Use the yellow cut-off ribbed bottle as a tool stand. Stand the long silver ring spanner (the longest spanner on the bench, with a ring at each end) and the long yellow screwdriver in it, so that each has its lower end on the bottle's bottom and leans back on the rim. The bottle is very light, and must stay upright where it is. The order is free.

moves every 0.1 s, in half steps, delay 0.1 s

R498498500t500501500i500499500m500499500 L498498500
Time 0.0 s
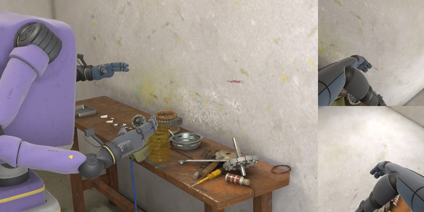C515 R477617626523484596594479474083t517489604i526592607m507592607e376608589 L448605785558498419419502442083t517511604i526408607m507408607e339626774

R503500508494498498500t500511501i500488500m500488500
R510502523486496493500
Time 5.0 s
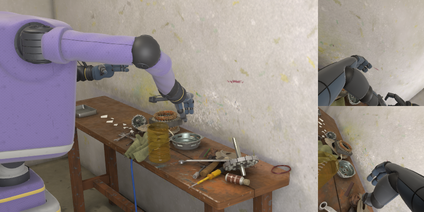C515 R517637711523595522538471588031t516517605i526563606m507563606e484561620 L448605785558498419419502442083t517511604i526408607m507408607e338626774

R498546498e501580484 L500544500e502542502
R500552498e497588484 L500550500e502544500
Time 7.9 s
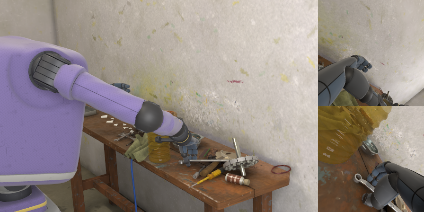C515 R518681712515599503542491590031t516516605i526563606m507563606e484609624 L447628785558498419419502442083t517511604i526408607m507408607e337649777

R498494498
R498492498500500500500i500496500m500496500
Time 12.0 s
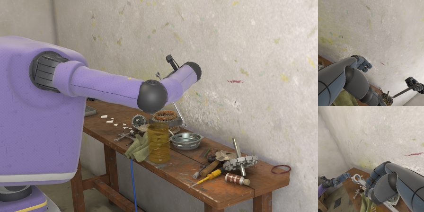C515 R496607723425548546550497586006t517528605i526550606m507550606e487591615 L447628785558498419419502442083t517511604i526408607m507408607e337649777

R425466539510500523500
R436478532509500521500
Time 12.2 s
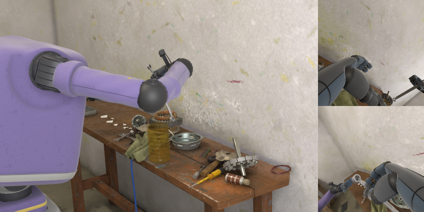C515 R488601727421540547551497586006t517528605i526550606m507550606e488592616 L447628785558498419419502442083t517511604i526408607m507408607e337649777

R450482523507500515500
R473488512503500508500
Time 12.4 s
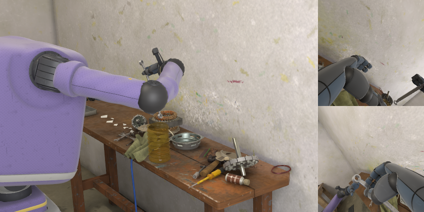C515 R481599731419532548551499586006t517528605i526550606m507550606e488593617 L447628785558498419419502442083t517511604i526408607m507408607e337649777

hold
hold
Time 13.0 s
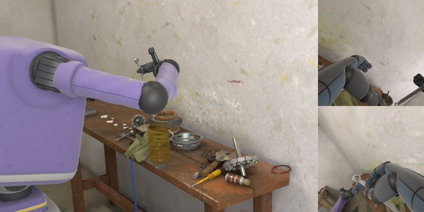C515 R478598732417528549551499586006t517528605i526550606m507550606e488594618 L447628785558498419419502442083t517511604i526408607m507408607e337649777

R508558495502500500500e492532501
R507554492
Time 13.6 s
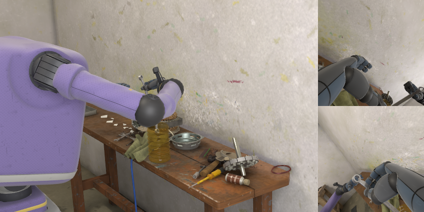C515 R481615731417527549551498586006t517528605i526550606m507550606e485604617 L447628785558498419419502442083t517511604i526408607m507408607e337649777

R505552490
R505552490
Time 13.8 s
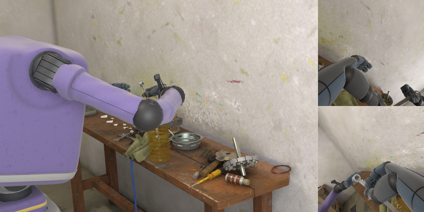C515 R481621730417527549551498586006t517528605i526550606m507550606e483607617 L447628785558499419419502442083t517511604i526408607m507408607e337649777

R503550492e492522505
R502544494498500498500
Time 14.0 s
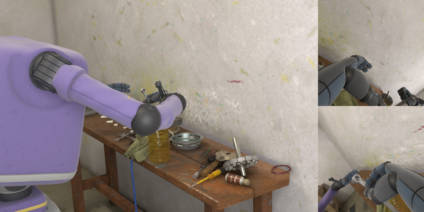C515 R482627729417527549551498586006t517528605i526550606m507550606e482610617 L447628785558499419419502442083t517511604i526408607m507408607e337649777

R498532498498500496500
R496520500498500496500
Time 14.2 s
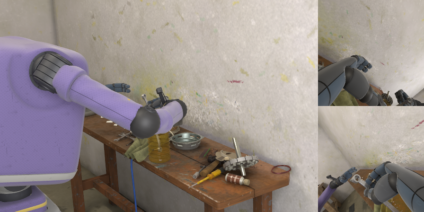C515 R482632728417528549551498586006t517528605i526550606m507550606e481612618 L447628785558498419419502442083t517511604i526408607m507408607e337649777

R494514502496500494500
R492514503496500494500
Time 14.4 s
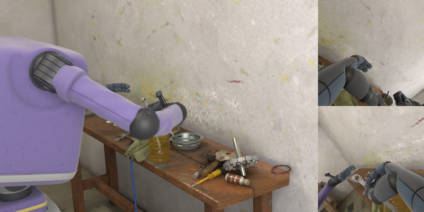C515 R482635728418529549551498586006t517528605i526550606m507550606e481613618 L447628785558498419419502442083t517511604i526408607m507408607e337649777

R492514503496502494500
R492516503497502492500
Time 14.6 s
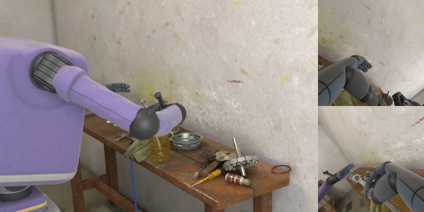C515 R481637728418532548551498586006t517528605i526550606m507550606e481613618 L447628785558498419419502442083t517511604i526408607m507408607e337649777

R492514501497500492500
R492512503496500494500
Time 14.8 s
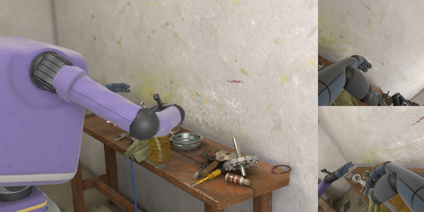C515 R481639729420534549551498586006t517528605i526550606m507550606e481613618 L447628785558498419419502442083t517511604i526408607m507408607e337649777

R494506502
R496500500498500498500
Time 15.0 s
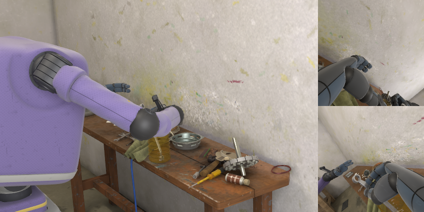C515 R480641729421537548551498586006t517528605i526550606m507550606e481613619 L447628785558498419419502442083t517511604i526408607m507408607e337649777

hold
hold
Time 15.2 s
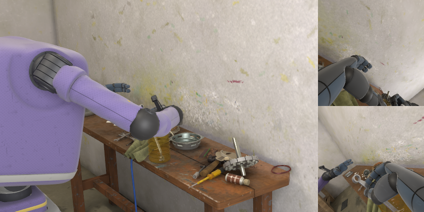C515 R480641729421538548551498586006t517528605i526550606m507550606e481613619 L447628785558498419419502442083t517511604i526408607m507408607e337649777

Rt503525490i500483491m500490496
Rt501509498i500494498m500497499
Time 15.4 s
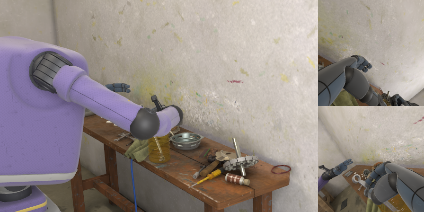C515 R480641729421538548551498586006t517528605i526550606m507550606e481613619 L447628785558498419419502442083t517511604i526408607m507408607e337649777

Rt500499500i500501500m500501500
Rt500497500i500503500m500503500
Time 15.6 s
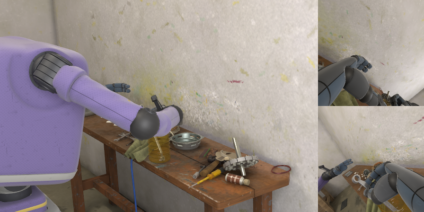C515 R480641729421538548551498586008t517527605i526550606m507550606e481613619 L447628785558498419419502442083t517511604i526408607m507408607e337649777

Rt500496500i500505500m500505500
Rt500489500i500513500m500513500
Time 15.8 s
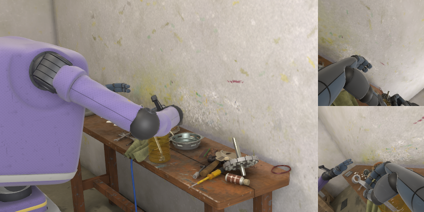C515 R480641729421538548551498586012t517525605i526552606m507552606e481613619 L447628785558498419419502442083t517511604i526408607m507408607e337649777

Rt500491500i500511500m500511500
Rt500494500i500507500m500507500
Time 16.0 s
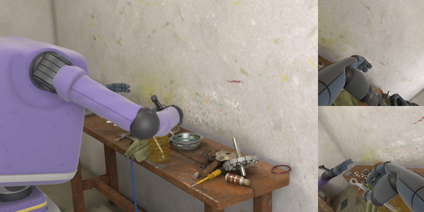C515 R480641729421538548551498586024t517520605i526559607m507559607e481613619 L447628785558498419419502442083t517511604i526408607m507408607e337649777

hold
hold
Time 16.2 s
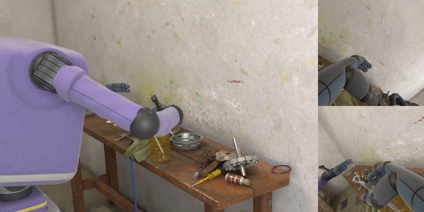C515 R480641729421538548551498586031t517517605i526563606m507563606e481613619 L447628785558498419419502442083t517511604i526408607m507408607e337649777

hold
hold
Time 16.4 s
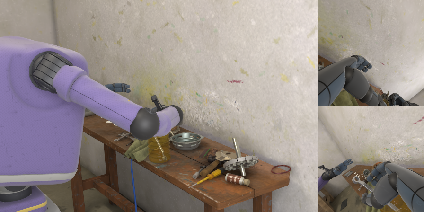C515 R480641729421538548551498586032t517516605i526563606m507563606e481613619 L447628785558498419419502442083t517511604i526408607m507408607e337649777

Rt500501500
R500496498i500499500m500499500
R517488489t501509499i500494499m500497500
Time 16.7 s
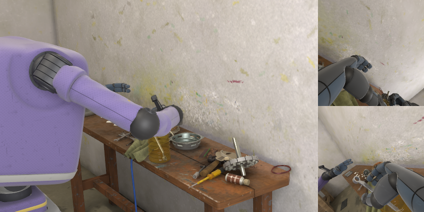C515 R480641729421538548551498586031t517517605i526563606m507563606e481613619 L447628785558498419419502442083t517511604i526408607m507408607e337649777

R536478476500498498500t500504500i500497500
R546468469501492492500t501512498i500492498m500496499
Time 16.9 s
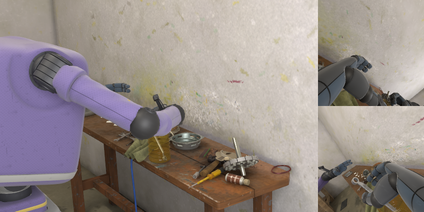C515 R483640728421538548551498586025t517520605i526561606m507561606e481613618 L447628785558498419419502442083t517511604i526408607m507408607e337649777

R552464468499484486500t500498500i500499500m500500501
R550466467497480480500t500498500m500501500
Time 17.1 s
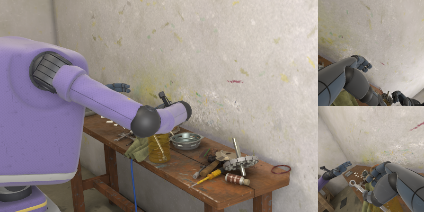C515 R488637724420541545547496588018t517525605i526558606m507558606e482611617 L447628785558498419419502442083t517511604i526408607m507408607e337649777

R547470465498476476500t499495501i500502501m500502501e519468517
R537478462498474474500
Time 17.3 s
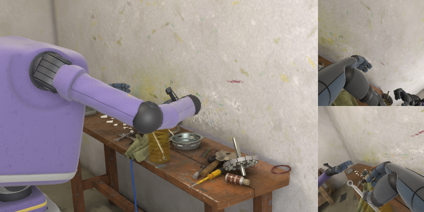C515 R494634721421548538540493592022t517522605i526559606m507559606e483608618 L447628785558498419419502442083t517511604i526408607m507408607e337649777

R527488464498472472500
R518498465498472472500
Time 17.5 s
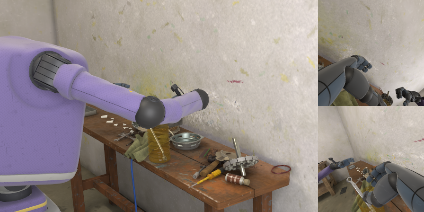C515 R498632716422556530530491595024t517520605i526560607m507560607e485605620 L447628785558498419419502442083t517511604i526408607m507408607e337649777

R514502465498474474500
R511504465498474474500
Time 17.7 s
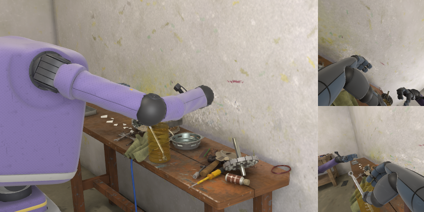C515 R500633712426564522519489598024t517520605i526560607m507560607e486603621 L447628785558498419419502442083t517511604i526408607m507408607e337649777

R511504465498474474500
R511504465498474474500
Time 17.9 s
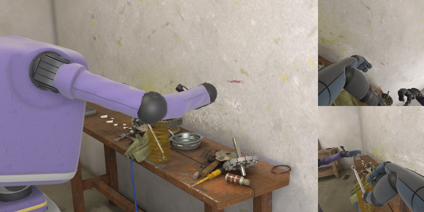C515 R501634708431571514508488599024t517520605i526560607m507560607e487602621 L447628785558498419419502442083t517511604i526408607m507408607e337649777

R513506463496474472500
R511506463496474472500
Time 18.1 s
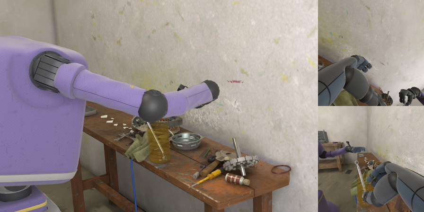C515 R504635703439579505494489599024t517520605i526560607m507560607e487600622 L447628785558498419419502442083t517511604i526408607m507408607e337649777

R511504463498474474500
R511504463498474474500
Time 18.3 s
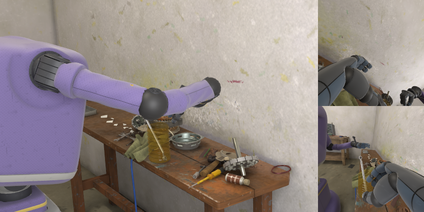C515 R505636700445583500486491599024t517520605i526560607m507560607e488599621 L447628785558498419419502442083t517511604i526408607m507408607e337649777

R513504465498474474500e504482498
R511504465498474474500
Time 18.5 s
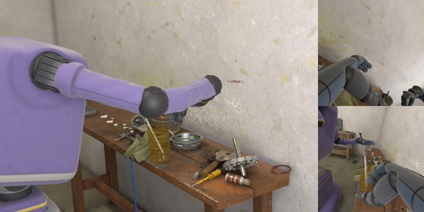C515 R506637696453588495476493597024t517520605i526560607m507560607e488598621 L447628785558498419419502442083t517511604i526408607m507408607e337649777

R511506463498474474500
R509506463496472474500
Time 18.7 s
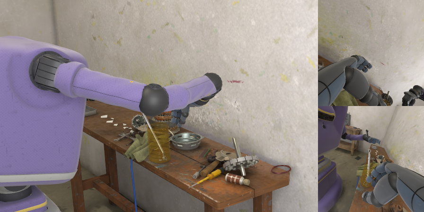C515 R508638692463592490466496594024t517520605i526560607m507560607e488596620 L447628785558498419419502442083t517511604i526408607m507408607e337649777

R509506463496474472500
R511504463498474472500
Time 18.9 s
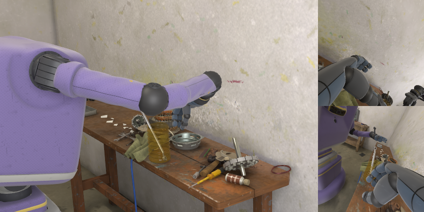C515 R510639688473595486456501590024t517520605i526560607m507560607e488595619 L447628785558498419419502442083t517511604i526408607m507408607e337649777

R511506463498474474500
R511506463498474474500
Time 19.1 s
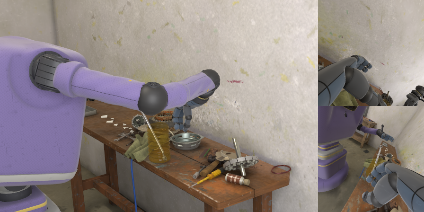C515 R512639684485597483449507585024t517520605i526560607m507560607e488594616 L447628785558498419419502442083t517511604i526408607m507408607e337649777

R511510461498474474500
R513518457500472474500
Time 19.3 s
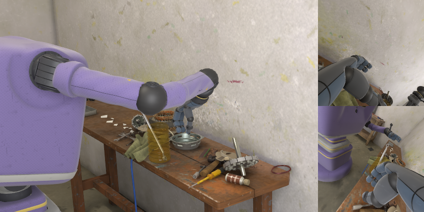C515 R514641678499598481440514579024t517520605i526560607m507560607e486593613 L447628785558498419419502442083t517511604i526408607m507408607e337649777

R515532455504472478500
R521550455509478487500
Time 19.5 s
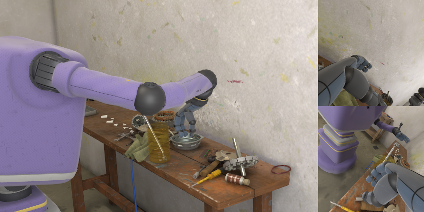C515 R515643675507598482434518573024t517520605i526560607m507560607e486593611 L447628785558498419419502442083t517511604i526408607m507408607e337649777

R523566460512484497500
R522574467516492507500e495526508
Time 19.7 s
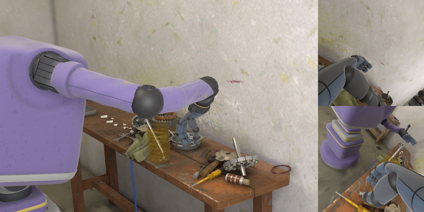C515 R518650670512598487430518569024t517520605i526560607m507560607e484594609 L447628785558499419419502442083t517511604i526408607m507408607e337649777

R520576477517498513500e500530522
R517566483517500515500
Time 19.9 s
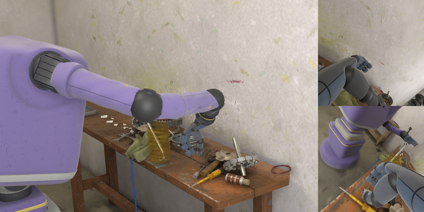C515 R520658667508599493428511568024t517520605i526560607m507560607e484596609 L447628785558499419419502442083t517511604i526408607m507408607e337649777

R511552487513500511500
R505526492508500507500
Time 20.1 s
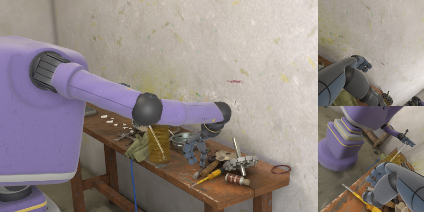C515 R522667665501600500427501569024t517520605i526560607m507560607e484602613 L448628785558499419419502442083t517511604i526408607m507408607e337649777

R500506498
hold
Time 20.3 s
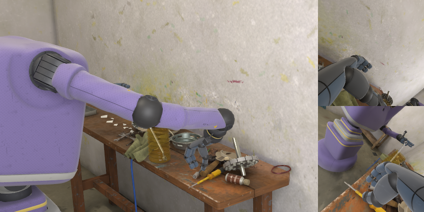C515 R523668665500600501427499569024t517520605i526560607m507560607e484602613 L448628785558499419419502442083t517511604i526408607m507408607e337649777

hold
hold
hold
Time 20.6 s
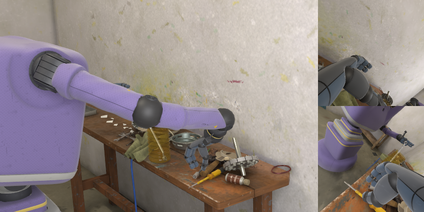C515 R523668665500600501427500569024t517520605i526560607m507560607e484602614 L447628785558499419419502442083t517511604i526408607m507408607e337649777

hold
R500496500
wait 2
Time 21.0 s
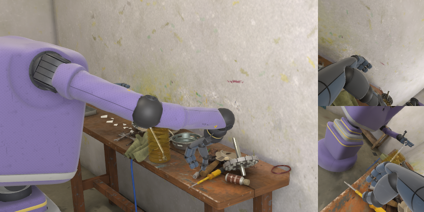C515 R523668665500600501427500569024t517520605i526560607m507560607e484602614 L447628785558499419419502442083t517511604i526408607m507408607e337649777

hold
R496516500
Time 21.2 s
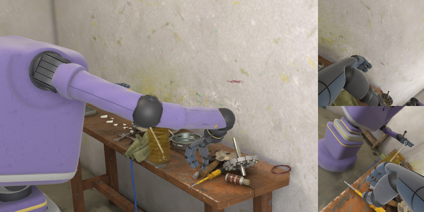C515 R523668665500600501427500569024t517520605i526560607m507560607e484602614 L447628785558499419419502442083t517511604i526408607m507408607e337649777

R494538498498498500500
R494544498
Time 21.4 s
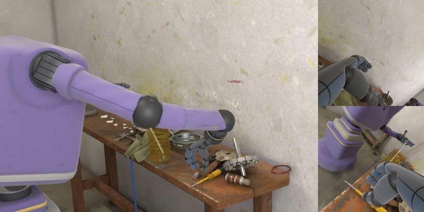C515 R523670665500600501427500569024t517520605i526560607m507560607e484603614 L447628785558499419419502442083t517511604i526408607m507408607e337649777

R496540498
R496532498
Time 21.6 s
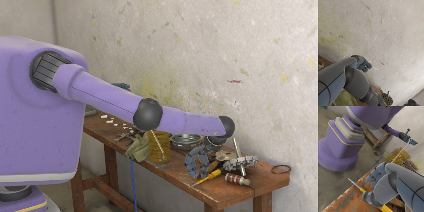C515 R522676665500600500427500568024t517520605i526560607m507560607e484606617 L448628785558499419419502442083t517511604i526408607m507408607e337649777

R496526498
R498522500
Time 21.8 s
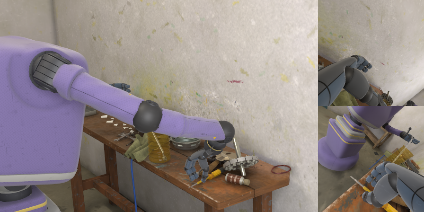C515 R522679665500600500427500568024t517520605i526560607m507560607e483607618 L448628785558499419419502442083t517511604i526408607m507408607e337649777

R498520500
R498510500
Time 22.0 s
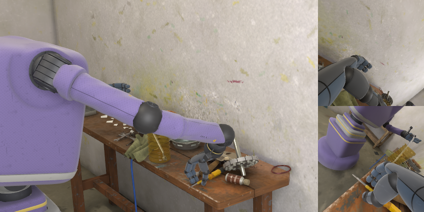C515 R522682665500600500427500568024t517520605i526560607m507560607e483609619 L447628785558499419419502442083t517511604i526408607m507408607e337649777

hold
hold
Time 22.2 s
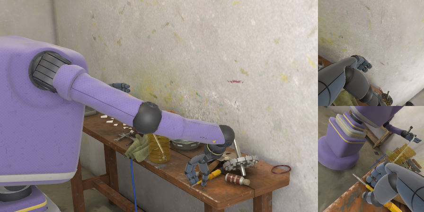C515 R522682665500600500427500568024t517520605i526560607m507560607e483609620 L447628785558498419419502442083t517511604i526408607m507408607e337649777

hold
Rt500505500i500495500m500495500
hold
Ri500495500m500495500
